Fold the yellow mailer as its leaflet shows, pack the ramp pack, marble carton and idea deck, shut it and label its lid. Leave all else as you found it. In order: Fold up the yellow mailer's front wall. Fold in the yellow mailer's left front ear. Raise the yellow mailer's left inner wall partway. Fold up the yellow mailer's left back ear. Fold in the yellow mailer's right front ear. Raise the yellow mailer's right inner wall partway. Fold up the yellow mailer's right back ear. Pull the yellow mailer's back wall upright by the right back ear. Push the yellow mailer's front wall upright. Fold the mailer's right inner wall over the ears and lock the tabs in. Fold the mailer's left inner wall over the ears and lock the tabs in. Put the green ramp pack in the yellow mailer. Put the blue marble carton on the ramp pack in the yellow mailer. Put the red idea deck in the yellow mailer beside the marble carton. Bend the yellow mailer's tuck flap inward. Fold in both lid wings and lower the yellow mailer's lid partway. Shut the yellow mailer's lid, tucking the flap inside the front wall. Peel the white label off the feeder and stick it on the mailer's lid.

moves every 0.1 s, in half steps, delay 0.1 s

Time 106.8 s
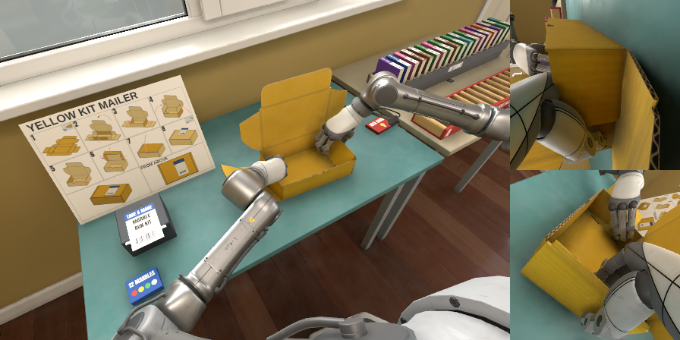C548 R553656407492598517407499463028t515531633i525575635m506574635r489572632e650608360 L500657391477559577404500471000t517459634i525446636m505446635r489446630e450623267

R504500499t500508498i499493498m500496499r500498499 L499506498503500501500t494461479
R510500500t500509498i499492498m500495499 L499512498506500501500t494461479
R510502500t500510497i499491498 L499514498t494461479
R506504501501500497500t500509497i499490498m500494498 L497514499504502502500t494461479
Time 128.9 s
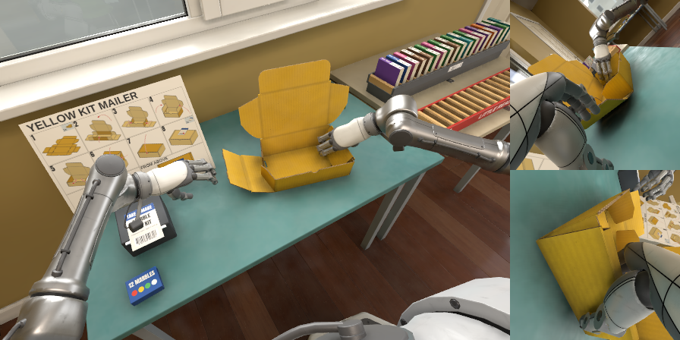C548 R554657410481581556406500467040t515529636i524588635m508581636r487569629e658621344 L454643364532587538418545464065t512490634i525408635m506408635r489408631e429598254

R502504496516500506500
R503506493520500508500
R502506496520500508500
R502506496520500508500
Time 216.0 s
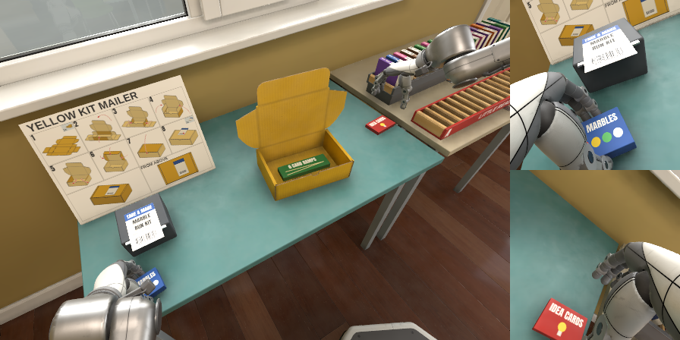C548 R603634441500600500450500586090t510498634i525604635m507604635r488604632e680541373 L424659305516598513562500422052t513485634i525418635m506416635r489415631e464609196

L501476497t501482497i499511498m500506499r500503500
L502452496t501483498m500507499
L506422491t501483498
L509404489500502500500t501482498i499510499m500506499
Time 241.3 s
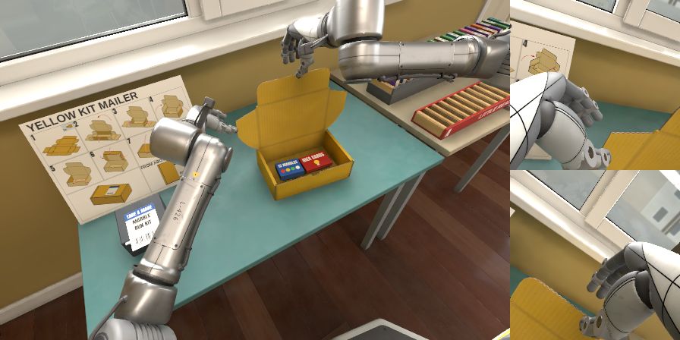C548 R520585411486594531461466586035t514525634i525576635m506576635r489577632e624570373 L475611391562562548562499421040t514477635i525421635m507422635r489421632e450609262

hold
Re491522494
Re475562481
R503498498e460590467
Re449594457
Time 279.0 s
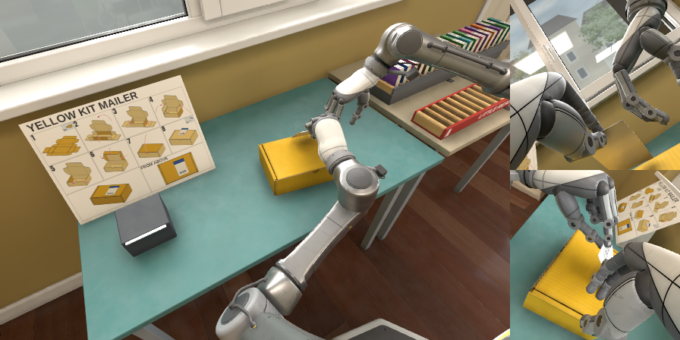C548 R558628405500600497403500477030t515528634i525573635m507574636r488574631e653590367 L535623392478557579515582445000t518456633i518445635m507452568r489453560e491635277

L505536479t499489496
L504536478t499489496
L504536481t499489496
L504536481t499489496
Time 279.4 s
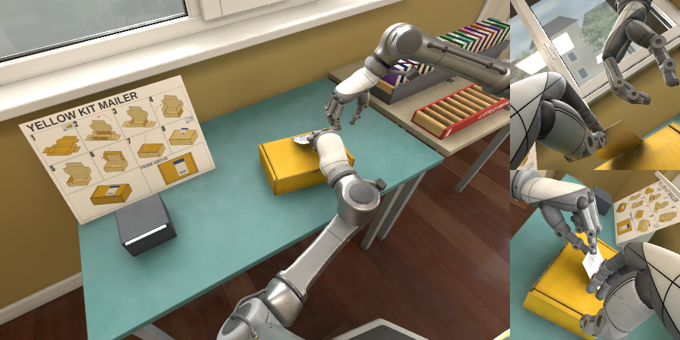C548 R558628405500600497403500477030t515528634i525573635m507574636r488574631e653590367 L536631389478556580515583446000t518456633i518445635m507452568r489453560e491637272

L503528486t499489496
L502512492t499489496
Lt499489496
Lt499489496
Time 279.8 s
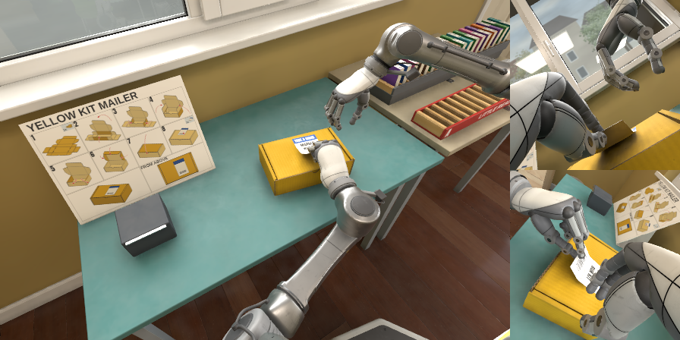C548 R558628405500600497403500477030t515528634i525573635m507574636r488574631e653590366 L536637386478556580515583446000t518456633i518445635m507452568r489453560e491639269

Lt499489496
R477504494 Lt499489496
R434516489 Lt499489496
R401524483 Lt499489496
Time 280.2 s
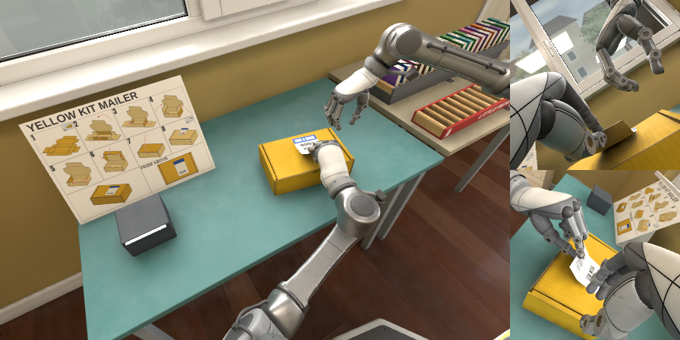C548 R557628405500600497403500477030t515528634i525573635m507574636r488574631e652590367 L537636386478556580515583446000t518456633i518445635m507452568r489453560e491639269

R390528481 L499500498t499489496
R407532484 Lt499489496
R438544487 Lt499489496
R468542493 Lt499489496
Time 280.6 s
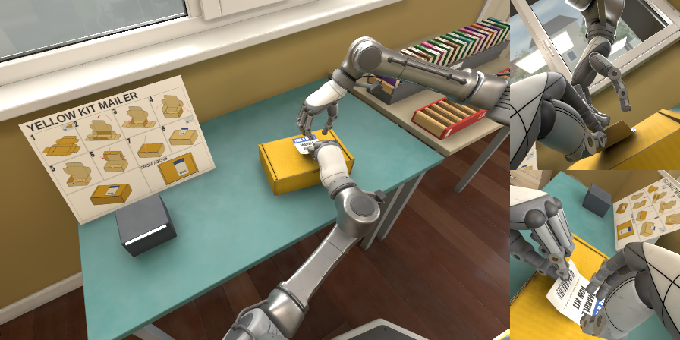C548 R537634402501600496403500477030t515528634i525573635m507574636r488574631e634592367 L536637386478556580515583446000t518456633i518445635m507452568r489453560e491639269

R489532495 Lt499489496
R499520498 Lt499489496
R502516499 Lt499489496i502511496
R502516499 Lt499488496
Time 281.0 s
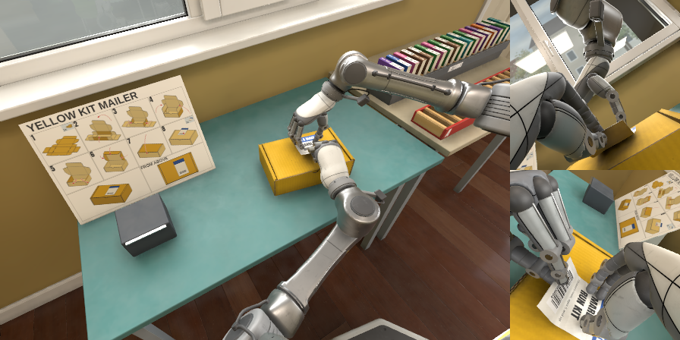C548 R532641401500600496403499477029t515528634i525573635m507574636r488574631e630594365 L536637386478556580515583446000t517457633i518445635m507452568r489453560e491639269

Lt499488496
Ri499502501 Lt499487495
Lt499487495i502512495
Rt500500501m500501500 Lt499487495
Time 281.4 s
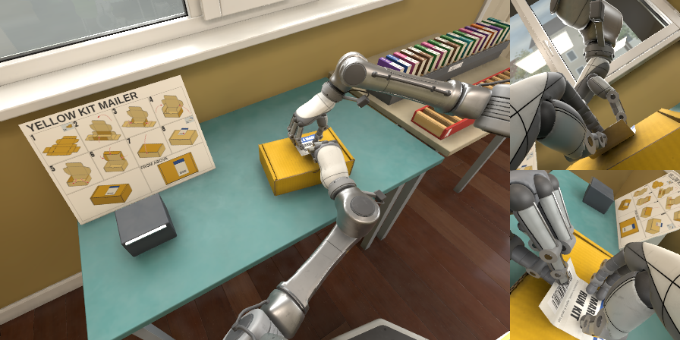C548 R532641401500600497403499477029t515528634i525572635m507573635r488574631e629595365 L536637386478556580515583446000t517457633i518445635m507452568r489453560e491639269

Ri500503501 Lt499493498i501506498
L501494497499500498500t500500501i500499500
L501494497496500498500t500501500
L501494497494500499500i500499500
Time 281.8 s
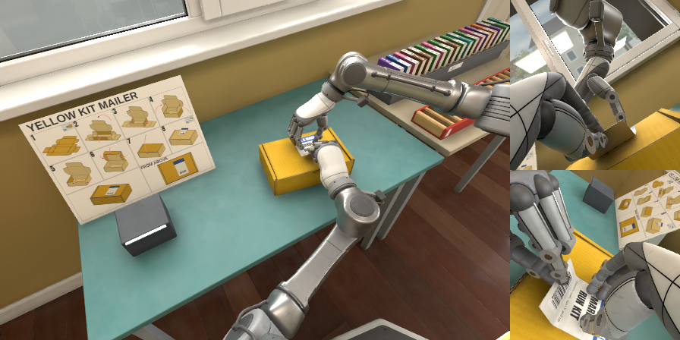C548 R532641401501600497403500477029t515528634i524573636m507574635r488574631e629595365 L536637386478556580515583446000t517458634i518445635m507452568r489453560e491639269

L499494498489500498500t500500499i500498500
Rt500498500i501502500 L499494498478500493500e502498511
L500494500469500490500t500502499i499494500m500500501
L500494500464500490500t499506499i498491500m500499504r500502505
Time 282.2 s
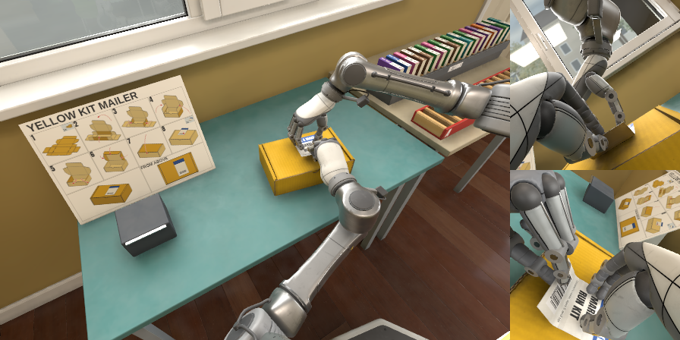C548 R532641401501600497403500477029t515528634i525574636m507574635r488574631e629595365 L536637386480564574517577438000t517461634i518444635m507452568r489453560e492639270

L500494500464500490500t499507500i499492501m500500505r500501505
L499492498464500490500t499506500i499495501m500502507r500501506
L501492497464500490500m500500504r500501505e505486540
Rm499500501 L499492496464500490500t500504500i500499500m500500502r500502505
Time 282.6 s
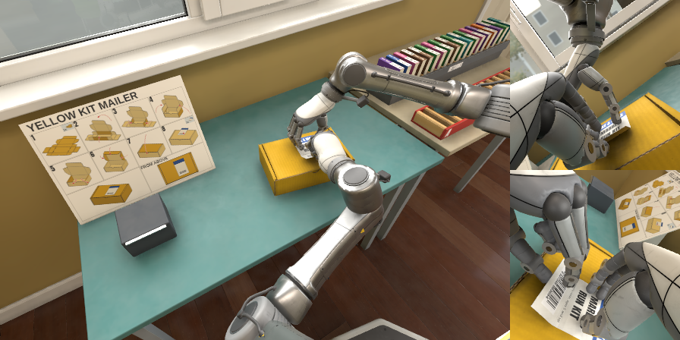C548 R532642401501600497403500477030t515528634i525574635m507574635r488574631e629595365 L536637386485582556522558421008t516467634i517435636m507452574r489454566e494638275

L502492492468500493500m500500502
Rt500498501 L505494487478500496500t500500501m500500502r500501502
L505498487486500497500t501497501m500500502
Ri499500500 L504500488491500497500t501496500m500500502
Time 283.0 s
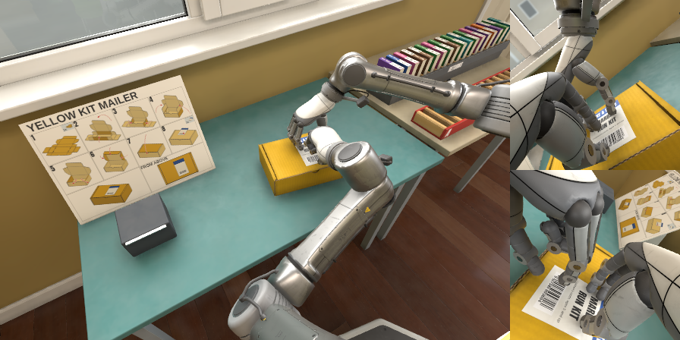C548 R532642401500600497403500477030t515528634i525575636m506573635r488574631e629595365 L537637384489592538525539411011t515470634i517434636m507452577r489457571e496635281

Ri499499500m500502502 L504500488492500498500
L504500488492500498500m500500502
Ri500499500 L503498491493500497500t500499500m500501501
R504514499
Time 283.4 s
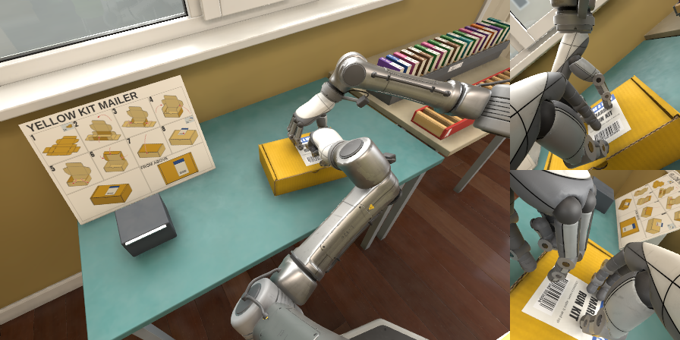C548 R532641401500600497403500477030t515528634i524574636m506573635r488574631e629595365 L538637381491594532525533409007t516466634i517434636m507452579r489457571e497636282

Rm501503502
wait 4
L500500500
Rm500504502
hold
Rm500504501
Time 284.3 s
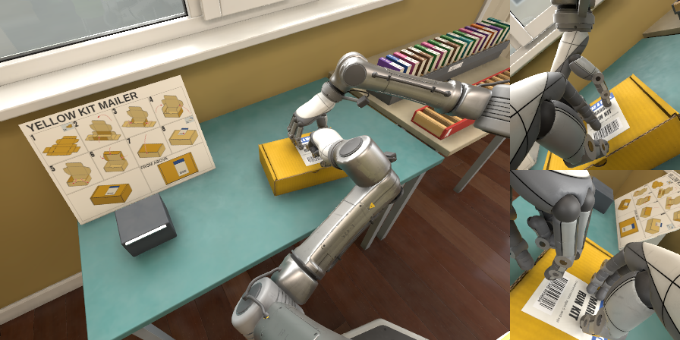C548 R532641401500600497403499477030t515528634i525574636m507573635r488574631e629595365 L538637381492595530525531408006t516466634i517434636m507453580r489457571e497636282

hold
Rt499497500i500501500m500505501r500501500 L497496495t500502500i500498500
Rt499494501i500503500m500507502r500503500 L476482473t499505500i499494500
R504512495t499493501m500507502e500498500 L453468449500502500500t499508500i499491500e454496468
R507508478496500498500t499492501m500508502 L432464442501508502500t498510500i499490500
R511504459494500499500m500508502 L420470450503514501500t498510500i500489500
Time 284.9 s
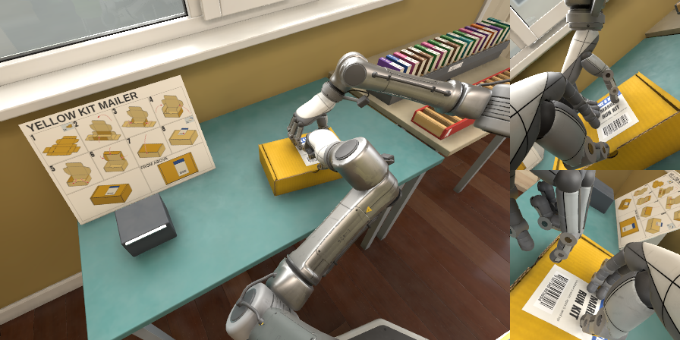C548 R532642401500600497403500477031t515528634i525576636m507575635r488577631e629594365 L533634375492595530525531408014t515470634i516428636m507453580r489457571e493636278

R515504451494500499500t499494500 L411476462503520501500t498511500i500489500
R516504453t500498500 L408480471504524499500t498510500i500490500e396460428
R514504454496500498500t500503500 L404482476506526501500
R512504460t501504500m500501501 L404484476506526501500
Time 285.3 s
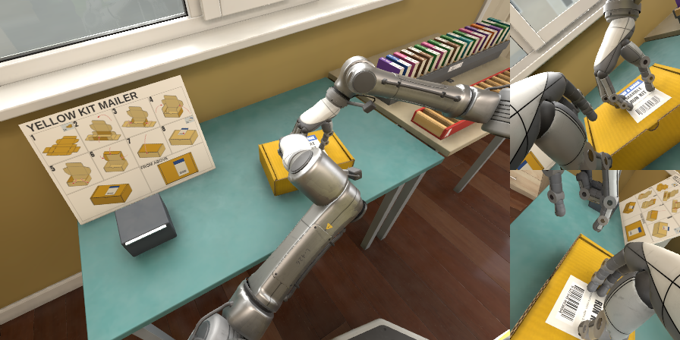C548 R534641393501600495403500477043t514520635i525577636m506580636r488577631e635597364 L516629367496594534512534407034t513484634i516414636m507453580r489457571e473631264

R503504491 L404484476506526501500
R495504525500500500500t500502499m500500501 L411486476504524499500
R492504544m500499501 L444490485
R491504550502500499500 L479496495502506499500
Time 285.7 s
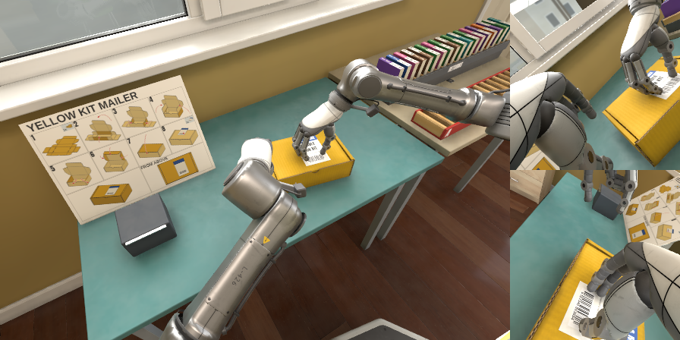C548 R535642391501600494403499477038t514524634i525577636m507579636r488577631e636598364 L496626363502593537494537407038t512487634i516412636m507453580r489457571e454617247

R492504549502500499500m500500501
R492502549504500499500
R496490544
R503474537503502501500
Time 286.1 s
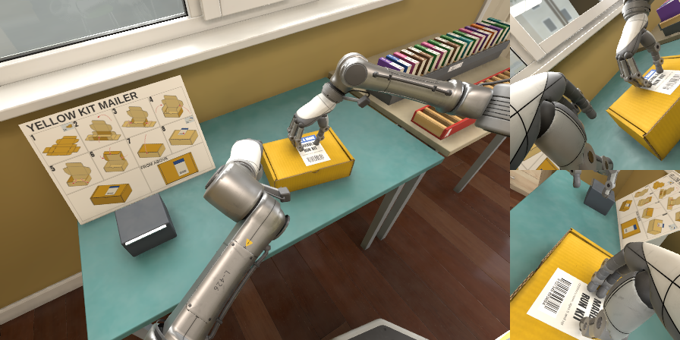C548 R532641401500600495403499477036t514525634i525577636m507576635r488577631e629594365 L493625362504593538492538408039t512487634i516412636m507453580r489457571e452614244

R524446520501506502500m499500500
R551426504502510503500m500499499
R581436491503516508500
R602460486502522511500
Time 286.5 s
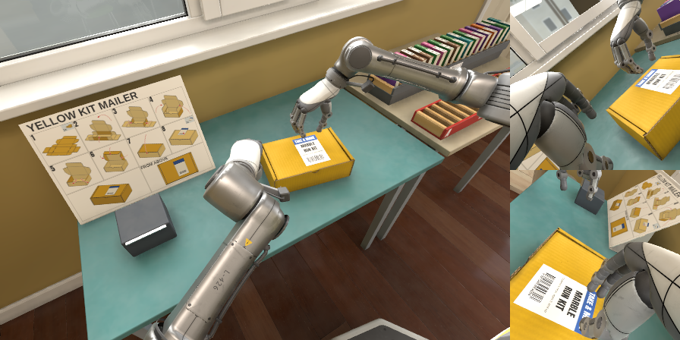C548 R536632406499600497402499481036t514525634i525577636m506578636r488577631e634590367 L493626362504593538492538408039t512487634i516412636m507453580r489457571e452615244

R610476483501524512500
R610480483501526512500
R609480482501526512500e623512460
R604482482500524510500
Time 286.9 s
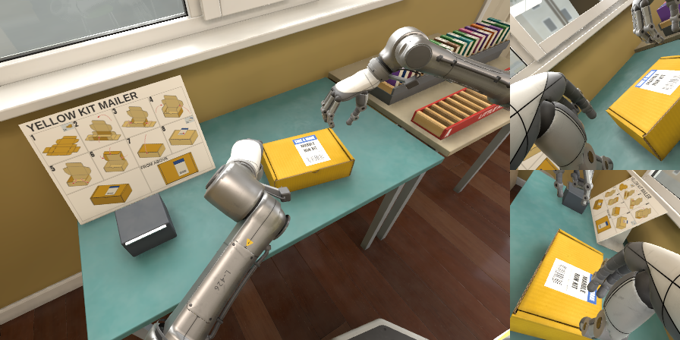C548 R557625403491600500400491497036t514525634i525577636m507577636r488577631e660595363 L493625362504593538492538408039t512487634i516412636m507453580r489457571e452615244

R567488488499514506500
hold
R502500499
hold
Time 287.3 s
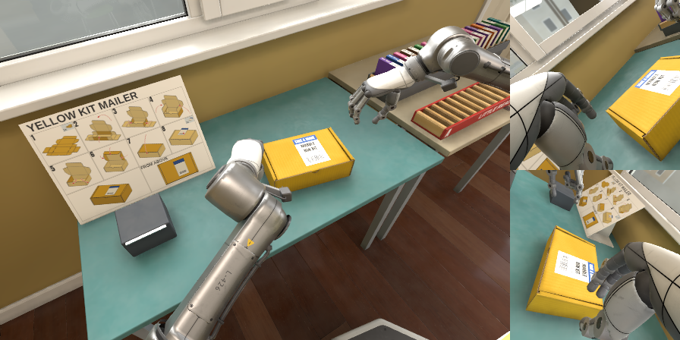C548 R571622401486599502401486509036t514525634i525577636m507577636r488577631e676595357 L494625362503593538492538408039t512487634i516412636m507453580r489457571e452614244

hold
hold
L502496496
R502500499
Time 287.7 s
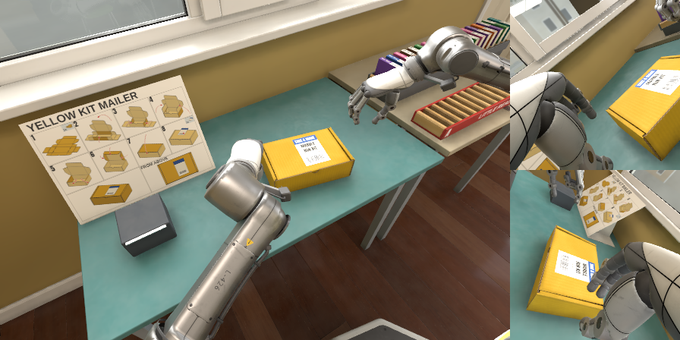C548 R571623401486599501401486508036t514525634i525577636m507577636r488577631e676595357 L493625362503593538492538408039t512487634i516412636m507453580r489457571e452614244

hold
hold
hold
hold
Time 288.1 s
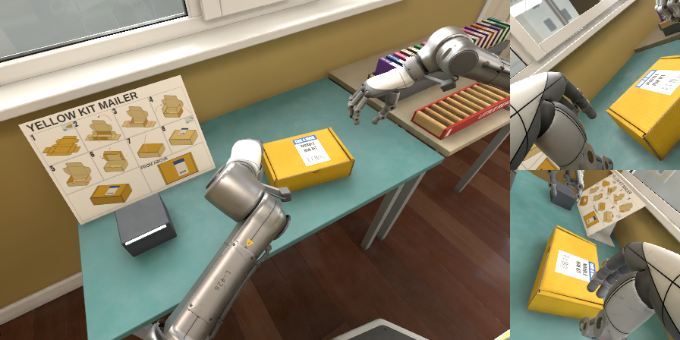C548 R571623401486599501401486508036t514525634i525577636m507577636r488577631e676595357 L493625362503593538492538408039t512487634i516412636m507453580r489457571e452614244

hold
hold
hold
hold
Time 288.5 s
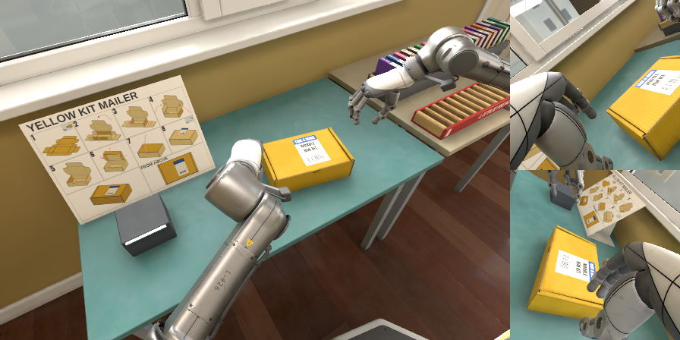C548 R571623401486599501401486508036t514525634i525577636m507577636r488577631e676595357 L493625362503593538492538408039t512487634i516412636m507453580r489457571e452614244

hold
hold
hold
hold
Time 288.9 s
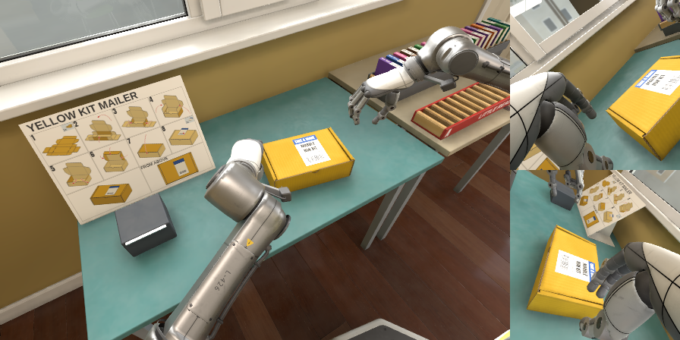C548 R571623401486599501401486508036t514525634i525577636m507577636r488577631e676595357 L493625362503593538492538408039t512487634i516412636m507453580r489457571e452614244

done
